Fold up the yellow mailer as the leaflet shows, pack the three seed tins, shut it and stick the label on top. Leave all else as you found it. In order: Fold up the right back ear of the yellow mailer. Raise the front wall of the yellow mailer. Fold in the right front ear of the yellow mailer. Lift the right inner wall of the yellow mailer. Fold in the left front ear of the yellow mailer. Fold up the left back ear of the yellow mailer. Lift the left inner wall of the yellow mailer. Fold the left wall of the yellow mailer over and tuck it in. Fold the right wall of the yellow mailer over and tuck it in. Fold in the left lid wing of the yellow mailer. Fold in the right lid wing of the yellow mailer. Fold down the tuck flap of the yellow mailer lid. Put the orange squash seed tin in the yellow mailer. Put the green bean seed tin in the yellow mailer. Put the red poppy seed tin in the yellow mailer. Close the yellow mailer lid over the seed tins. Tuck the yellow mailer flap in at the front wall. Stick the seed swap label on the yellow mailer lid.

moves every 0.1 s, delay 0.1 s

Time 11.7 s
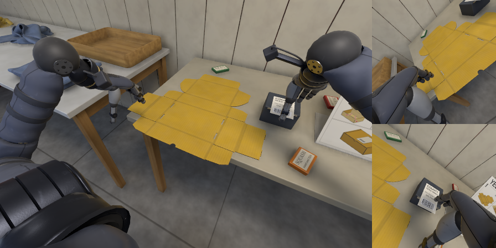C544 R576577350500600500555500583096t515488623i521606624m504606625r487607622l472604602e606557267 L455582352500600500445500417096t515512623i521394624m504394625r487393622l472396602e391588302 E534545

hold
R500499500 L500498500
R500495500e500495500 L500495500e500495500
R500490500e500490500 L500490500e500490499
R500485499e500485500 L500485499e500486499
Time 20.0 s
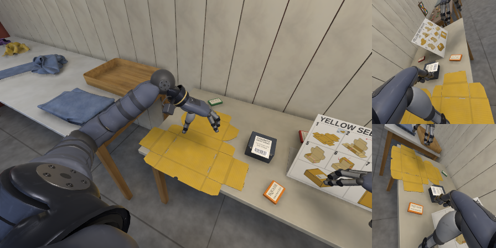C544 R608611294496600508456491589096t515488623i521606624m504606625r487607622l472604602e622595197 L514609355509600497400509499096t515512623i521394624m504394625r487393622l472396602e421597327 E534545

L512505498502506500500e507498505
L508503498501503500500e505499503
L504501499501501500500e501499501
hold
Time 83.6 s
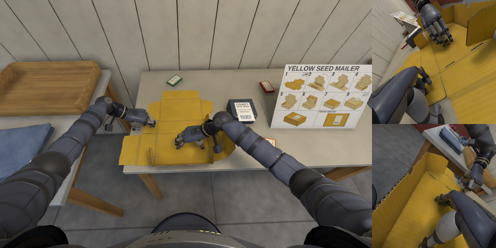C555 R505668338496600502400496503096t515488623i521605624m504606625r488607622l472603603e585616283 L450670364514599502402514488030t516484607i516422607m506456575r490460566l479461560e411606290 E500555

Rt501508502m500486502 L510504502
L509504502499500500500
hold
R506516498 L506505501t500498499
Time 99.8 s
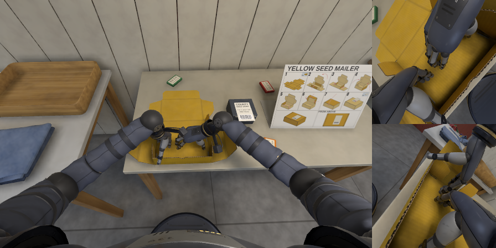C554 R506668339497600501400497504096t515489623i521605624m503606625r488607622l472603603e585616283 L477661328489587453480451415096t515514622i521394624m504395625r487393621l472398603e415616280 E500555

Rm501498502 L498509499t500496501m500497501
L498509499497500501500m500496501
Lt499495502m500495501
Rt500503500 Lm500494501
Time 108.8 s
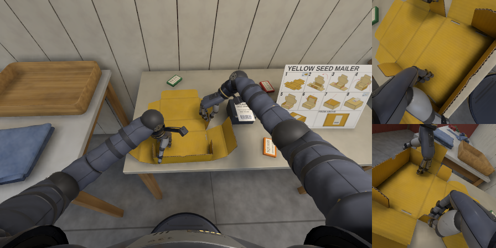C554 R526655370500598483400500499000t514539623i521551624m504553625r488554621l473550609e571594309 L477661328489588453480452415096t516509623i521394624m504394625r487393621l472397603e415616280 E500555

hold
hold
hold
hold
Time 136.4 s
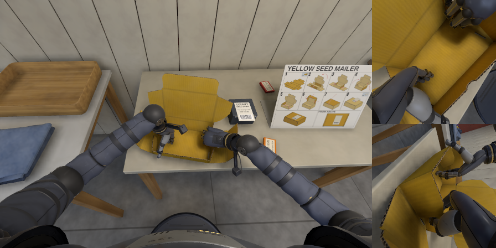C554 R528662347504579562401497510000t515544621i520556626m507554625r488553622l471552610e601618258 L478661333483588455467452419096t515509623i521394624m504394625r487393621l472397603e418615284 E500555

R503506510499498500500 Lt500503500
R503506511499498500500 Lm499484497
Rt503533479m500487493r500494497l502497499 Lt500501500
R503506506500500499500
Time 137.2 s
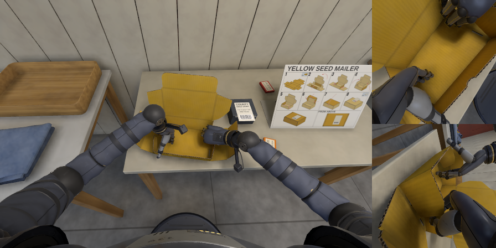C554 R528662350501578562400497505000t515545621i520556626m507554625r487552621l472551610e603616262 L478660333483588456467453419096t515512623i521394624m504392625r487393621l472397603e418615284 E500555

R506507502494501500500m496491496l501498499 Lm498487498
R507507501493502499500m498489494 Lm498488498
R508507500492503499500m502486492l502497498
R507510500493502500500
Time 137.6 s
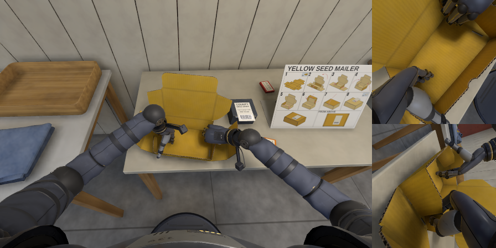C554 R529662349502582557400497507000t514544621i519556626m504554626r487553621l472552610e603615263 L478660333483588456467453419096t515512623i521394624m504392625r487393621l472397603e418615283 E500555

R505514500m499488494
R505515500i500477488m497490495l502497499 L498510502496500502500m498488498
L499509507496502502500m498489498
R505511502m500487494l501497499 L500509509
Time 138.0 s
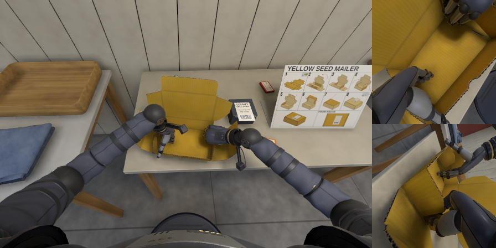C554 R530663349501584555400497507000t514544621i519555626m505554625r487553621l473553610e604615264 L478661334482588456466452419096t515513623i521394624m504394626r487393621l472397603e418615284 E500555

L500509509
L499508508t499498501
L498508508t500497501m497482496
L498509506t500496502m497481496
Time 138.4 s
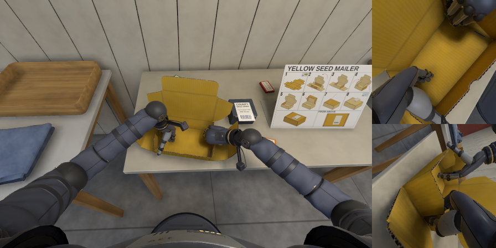C554 R530664348502584555400497507000t514544621i519555626m504554625r487553621l473552610e604615263 L479661337481587455465451420096t515515622i521394624m505398626r487393621l472397603e420614286 E500555

Lt501495502m496480495
Lt501494502m496479495
Rt505534479m501487493l500498499 Lm496478495
Lm496478494
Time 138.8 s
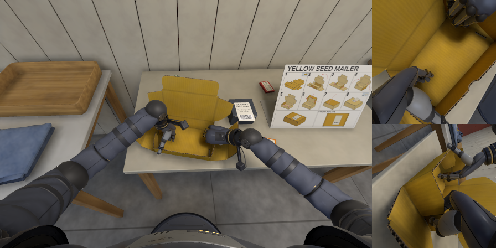C554 R530664349502584555400497507000t514544621i519555626m504554625r487553621l473552609e604615264 L479661338481587455465451420096t514514622i521394624m504398626r487393621l472397603e420614287 E500555

Lt502494502m497477494
Rm499489495r502493497 Lm497477494
Lm497477494
Lm497477494
Lt501494502m497477494
Rt505534479m499488494r501494497l499498500 Lm497477494
Lm497477494
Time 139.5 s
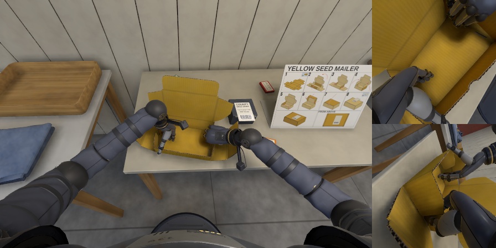C554 R530664349502584555400497507000t514544621i519555626m505554625r488553621l472552610e604615264 L479661338481587455465451420096t515513623i521394624m504394625r487393621l472397603e420614287 E500555

Lt501498501i500509501m499500500r500505500l500504502
Rl501497499 L498510502t500499500m500505500
Lm500506501r500505500l500504502
Lt500495502m500502501r500506500
Lt500486505i500503501m500502501r500508500l500502501
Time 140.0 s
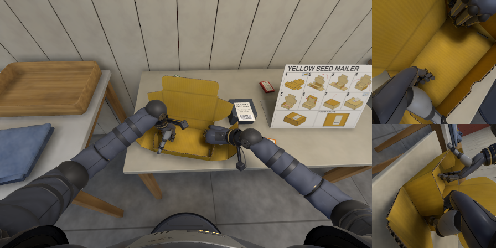C555 R530664348501584554400497507000t514544621i519555626m505554625r488553621l472552610e604615263 L479661338481587455465451420096t515519620i521403625m504399624r488399621l473404606e420614287 E500555

Lr500506500
hold
L499508499
hold
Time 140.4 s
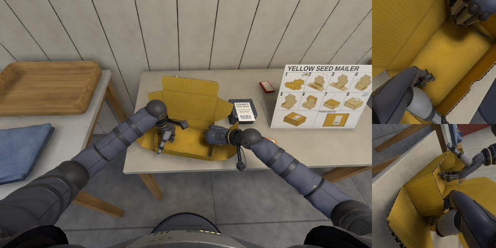C554 R530664348502584554400497507000t514544621i519555626m505554625r488553621l472552610e604615263 L478661338481587454466450420096t515516622i521406626m504400625r488406621l473405607e421614287 E500555

hold
hold
L499509498
Rt506534479i500477489m500487493
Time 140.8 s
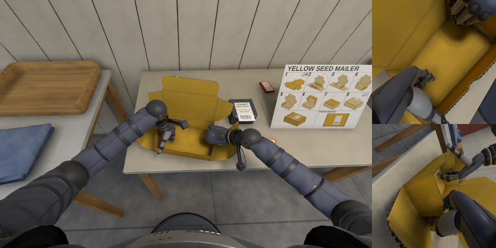C554 R530664348502584554400497507000t514544621i519555626m505554625r488553621l472552610e604615263 L479661338481587454466450420096t515514622i521406626m504400624r488406621l473405607e421614287 E500555

hold
hold
hold
R503509501500502499500 L498509499
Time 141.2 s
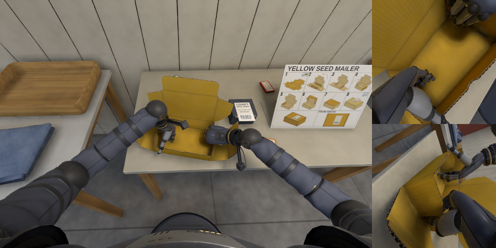C554 R530664348502584554400497507000t514544621i521555626m505554625r488553621l472552610e604615263 L479662338481587454466451420096t515514622i521406626m504401624r488406621l473405607e421614287 E500555

R503509501502503499500 L499509500
R504509501502504500500 L499509500498500501500
R504509501502504500500 L499510500
R504509502502503499500 L499510500
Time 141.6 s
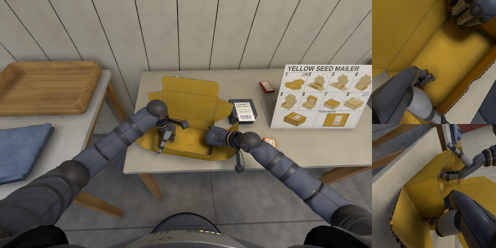C554 R530664348504581558401497510000t514544621i521555626m505554625r488554621l472553610e603616261 L479662338481587454466450420095t515514622i521407626m504402625r488406621l472405607e421614287 E500555

R504509502504503499500
R504509501509504499500l502496499 L499510499
R503509500513504498500
R503508501511503498500t506534479r501492496l504494498 L499510499
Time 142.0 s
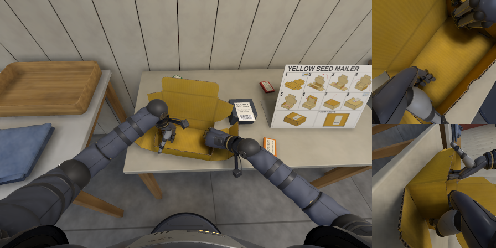C554 R530664348507574567401497513000t514544621i521555626m505555626r488555622l471554611e602619256 L479662339481587454466450421094t515515622i521408626m504403625r488406621l473405607e422614288 E500555

R503507502508502498500
R504507502506501499500
R503507502505501499500
R503507502504501499500
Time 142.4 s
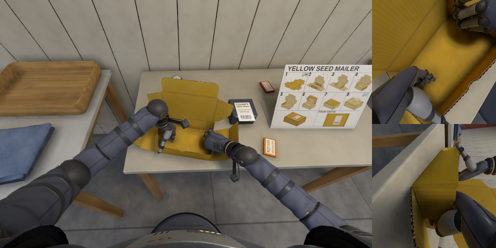C554 R530664348508565575401497514000t514543621i521555626m505555626r488555622l472555611e600621250 L479662339481587454466450421094t515515622i521408626m504404625r488406621l473405607e422614288 E500555

hold
hold
R503507502504501500500
R504508502505501499500
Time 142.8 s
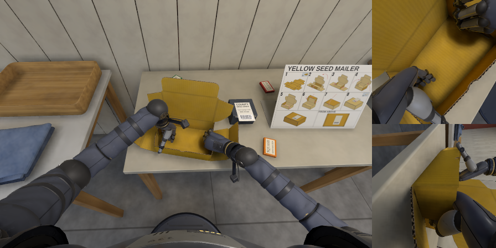C554 R530664348509565576401497514000t514543621i521555626m505555626r488555622l472555611e599621249 L479662339481587454466450421094t515515622i521408626m504404625r488406621l473405607e422614288 E500555

R504508502506501499500
R504509502507501499500 L498507498500500500500
Rt506534479r501491495l504494497 L498496497504502498500
R504510501t506533480i498476488r500494497l501494498 L498481496508504497500
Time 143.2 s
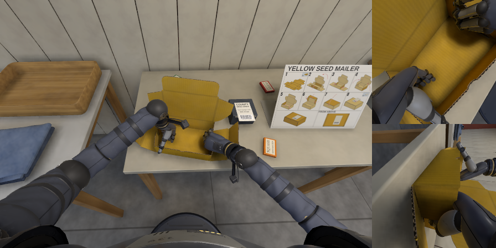C554 R530664348509562578401497514000t515543622i521554626m505555626r488555622l472555611e598622247 L479662339481587454466450420094t515515622i521407626m504403625r488406621l473405607e422614287 E500555

Rr500497499l499497499 L498462495507503497500t500491502i500503499m500503500r500501500e482493499
L498451495505502497500t500493501i500504499
L497454498505504496500t500500499i500499499
Ri498474487r500497499l501498499 L497474500503504497500t500501499i500498500m500504500
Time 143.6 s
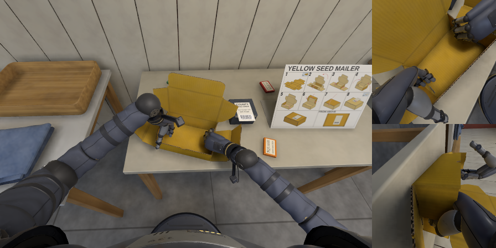C555 R531663348509561579401496514000t516544621i521555626m505553625r488553621l472552610e598622246 L478644336484592466459462417079t515500626i521410625m504404625r488407621l473405607e415611286 E500555

L498493501501502499500t500500499i500498500
Lt500497499
L501501501t500487501i500507500m500503500
R501499500500500500500 L501500501t501471500i499515501m500508500
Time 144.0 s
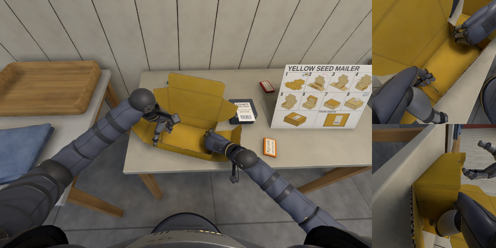C555 R531663348509561579401496514000t516544621i521555626m505553625r487552621l472552609e598622246 L477640336484594468456465418078t515501625i521407625m504407625r488407621l472405607e412610286 E500555

Lt502458494i499521499m500512499
Lt502466492
R499502500 Lt502482494i500508499
Lt500497499m500501500
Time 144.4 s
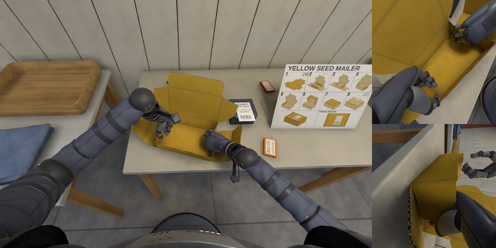C555 R530663347509562578401496515000t516544622i521555626m505553625r487552621l472552609e599622246 L477640336484593468456464418019t517458619i520429625m504419624r488407621l472405607e412610286 E500555

Lt498529506i501491501m500502501r500513500l500513502
R500503500t504533479i498474486r501497499l500498500 L499499501501502499500t498538506i501483501m500493501r500505500l500505502
R501508500504500499500 L492485504508512494500t498536503i500479500m500488501r500497500l500497499
R502513499506501498500 L483470507516524487500l500492498
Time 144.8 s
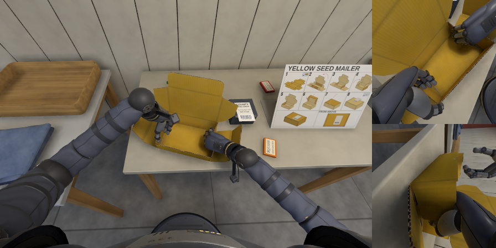C555 R530663348509562578401496514000t516544621i521555626m505553625r488552621l472552610e598622246 L477639336485594471452467419054t515486625i521417626m504416625r488414622l472412609e411610286 E500555

R502513497505501498500 L479468509518529485500
Rt505532480i498475487r500495498l501497499 L481476511516527486500t500503500
L489487509510517491500
R502513498504500498500
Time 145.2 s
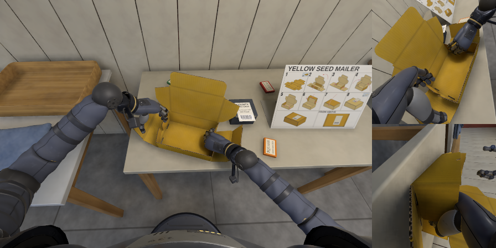C555 R531663348510560579401496515000t516544621i521556626m505553625r488551621l472551610e598623246 L469627342499600499420498440077t515499624i521407625m504408626r488407622l472406607e397604279 E500555

hold
hold
hold
L484503515507511500500t500497500i500504500m500503500r500503500l500503501
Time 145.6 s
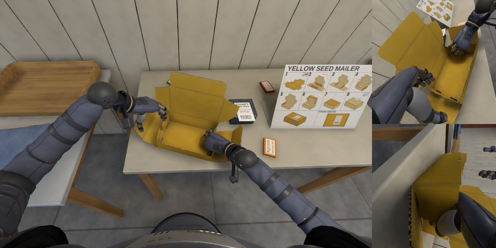C555 R530663348510560579401496515000t516544621i522556626m505553625r487551621l472551610e597623246 L469627342500600500419500442077t515499624i521407625m504408626r488407622l472406607e394603277 E500555

R502512498504500497500 L469504528514522500500t500496500i500506500m500505500r500505500l500504502
R501512498504500496500 L462505532516525499500t500496500i500506500r500505500
L462506532515525499500t500496500i501504500m500504500r500504500l500504501
R501512498504500497500 L462505533516525500500m500501500
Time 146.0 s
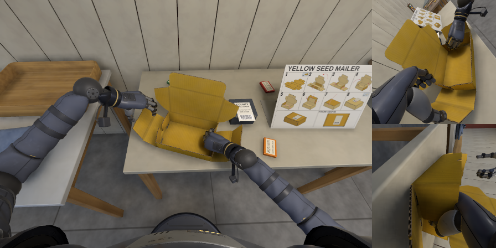C555 R530663348511561579401498515000t516544621i522556626m505553625r487551621l472550610e597623246 L458628351502599516406508466069t515496624i520412625m504412626r488411622l473410609e389599275 E500555

R501512498504500497500 L463505533517525500500t501486499i500508500m500504499
R501512498505501497500 L463505533516525500500t500497500i500502500m500501500
R501512498504501497500 L464508531515523500500t500501500i500499500l500499500
R502512498504500497500 L474522521510516499500i500496500
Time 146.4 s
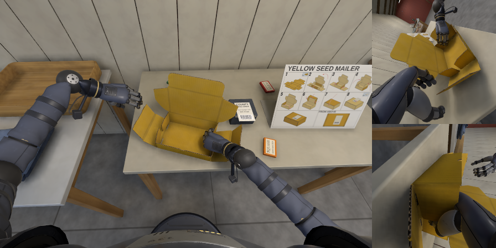C555 R530663348512561579401501515000t516544621i522556626m505553625r487551621l472550610e596623246 L439630368515591539401512510056t515488624i521418625m504415625r488414622l473416611e389597279 E500555

R502512498 L487538510504507497500
L501546503501502497500l500498499
L509544499500500497500l499498499
L508528498500500498500
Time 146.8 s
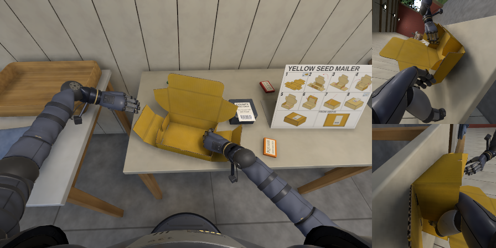C555 R530663348513561579401501515000t516544621i522556626m505553625r487551621l472550610e596623246 L435644372524587542404516522062t515491624i521415625m504414625r488414622l473415610e396600283 E500555

Ll500499500
Ll500499500
hold
Ll499498499
hold
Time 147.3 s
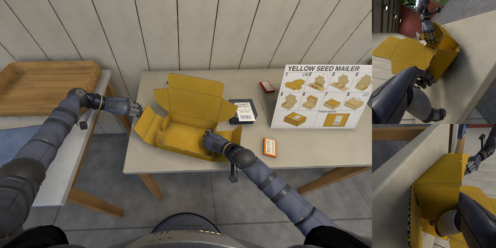C555 R530663348513561579401501515000t516544621i522556626m505553625r487551621l472550610e596623246 L437651371526587543404518522062t515492624i521415625m504414625r488414622l473416611e398603283 E500555

hold
L501500502l500499500
Ll499495498
hold
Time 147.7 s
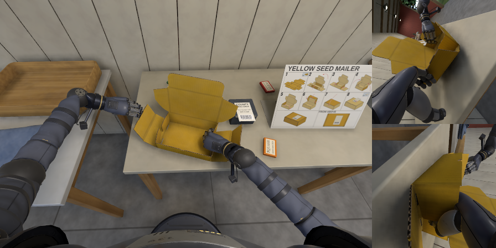C555 R530663348513561579401501515000t516544621i522556626m505553625r487551621l472550610e596623246 L437650371525587543404517522062t515492624i521415625m504414625r488414622l473417611e398603283 E500555

hold
L514499497499500499500l500499500
L529497493
L534496492499500498500
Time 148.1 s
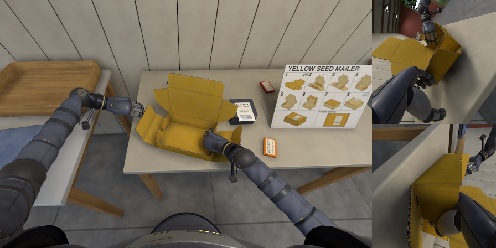C555 R530663348513561579401501515000t516544621i522556626m505553625r487551621l472550610e596623246 L441650370526587542404519522062t515492624i521415625m504415625r488414622l473416611e399603282 E500555

L533494492499500496500l500498499
L532494492499500495500m499500500l500498499
L532495492499500495500
L533497492499500494500l500499500
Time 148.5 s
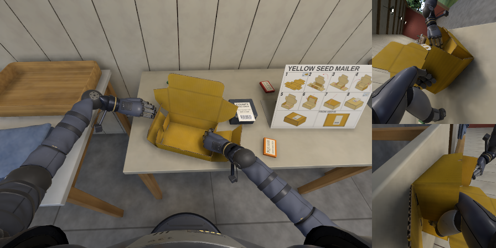C555 R530663348513561578401501515000t516544621i522556626m505553625r487551621l472550610e596623246 L456647367531586541405524521062t515492624i521415625m504415625r488414622l474416611e401607280 E500555

L533499492499500494500l500499500
L533502492498500494500
L531504493498500495500i500498500l499498499
L520504496l499498499
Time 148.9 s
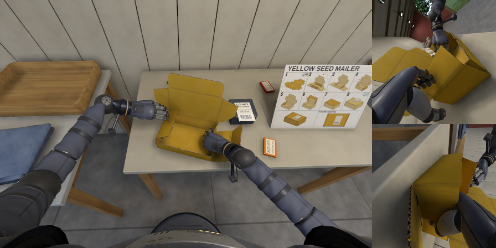C555 R530663348513561578401501515000t516544621i522556626m505553625r487551621l472550610e596623246 L471647363539583539408533520061t515492624i521416625m503415625r488414622l474416611e405611278 E500555

Ll499496499
Ll500499500
Li501498501l500499499
L501501501t500496500i500504501m501504500r500504500l499499499
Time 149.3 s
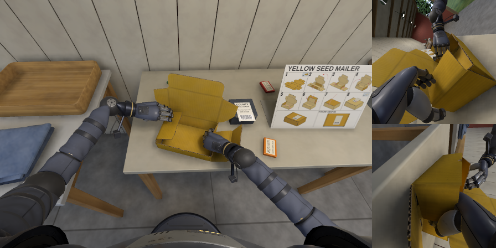C555 R530663348513561578401501515000t516544621i522556626m505553625r487551621l472550610e596623246 L474647362540583539408534520062t515492624i521415625m503415625r488414622l473415610e407613278 E500555

L507505500500501500500t500495500i500505500m501505500r500505500l499499499
L513509499t500495500i500503500m500505500r500505500l499497498e504501503
L513510499501501503500t500496500i500504500m500505500r500505500l499497498e503500503
L509510499502501507500t500496500i500505500m500505500r500505500l499496498
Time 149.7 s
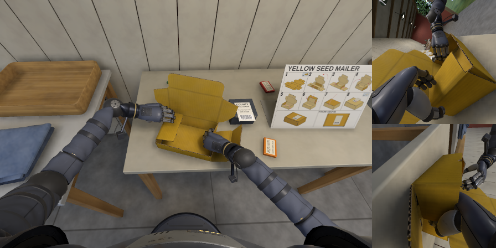C555 R530663348513561578401501515000t516544621i522556626m505553625r487551621l472550610e596623246 L477650361540583539408534521052t515487624i521419626m504420626r488419622l474418611e408613279 E500555

L506512499503500511500t500496500m500505500r500505500l499496498
L504513500503500513500t500496500i501506500m500505500r500505500l499492498
L502514500502500512500t500496500i501505500m500505500r500505500
L500513501502500510500t500501500i501500500m500505500r500505500
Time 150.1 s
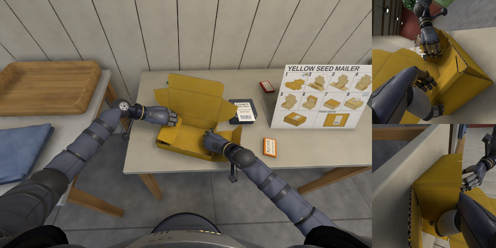C555 R530663348513561579401501515000t516544621i522556626m505553625r487551621l472550610e596623246 L479654361527587542404518523042t515483624i520425626m504426626r488425622l473414610e409613280 E500555

L499512501502500508500m500505500r500505500
L497512501501500506500m500505500r500505500
L496513502501500506500t501492499i500505499m500502499
L495515502500499506500
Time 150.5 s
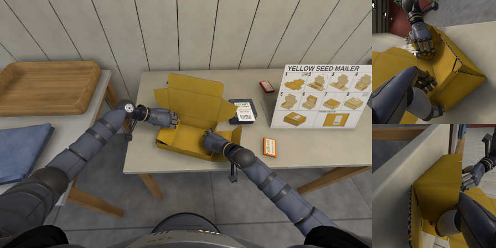C554 R530664348513561579401501515000t516544621i522556626m505553625r487551621l472550610e596623247 L479657362519587545403509524042t515484624i521424625m504430625r488431622l472410609e409612281 E500555

L494516502500499506500
L493516503
L492517503499500504500
L491519503
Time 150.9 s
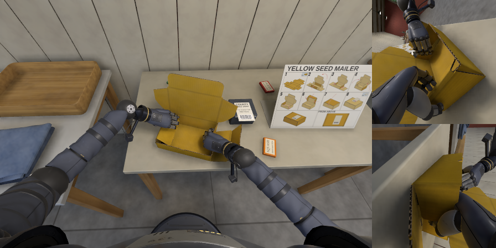C554 R530664349513560579401502515000t516544621i522556626m505553625r487551621l472550610e595624247 L479657362516587546403505524039t515480624i520423625m503428624r488432622l472410609e409612282 E500555

L491520504499499505500
L490521504498499506500
L490522504498499506500
L490524504499499505500
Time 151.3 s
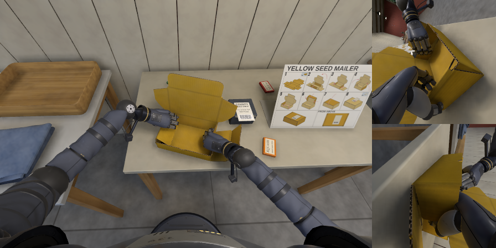C554 R530664349513560579401502515000t516544621i522556626m505553625r487551621l472550610e595624248 L478658363516587546403505524039t515478624i519421625m503426624r488432622l472410609e408612282 E500555

L489525505501499503500
L489525505502498500500
L488524505503498497500
L486523505503498495500
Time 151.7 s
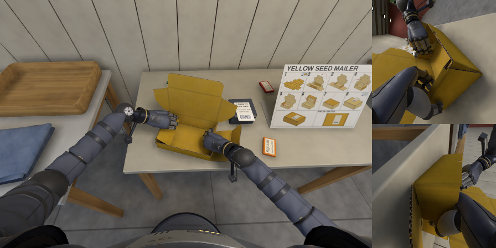C554 R530664349513560579401502515000t516544621i522556626m505553625r487551621l472550610e595624248 L478659363521584550404509525040t515478624i519420625m503424624r488432622l472410609e408613281 E500555

L486521505502497494500
L488520506501497495500r500501500
L489518506t500499500
L490517506499498503500
